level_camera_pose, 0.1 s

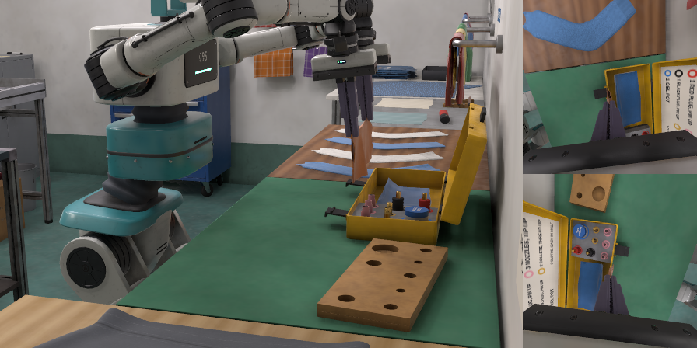R 192 271 1515, 15 99 3, -95 13 27, 2. L 253 270 1722, 11 99 -10, 95 -13 -28, 2. Base. Camera 1265, 0 23 97, 100 1 0
R548568629515599503405513527002 L563568681511599490595487472002 B500500500

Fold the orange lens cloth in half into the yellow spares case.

R558568631520598501406519527000 L573568683516598488594481473000
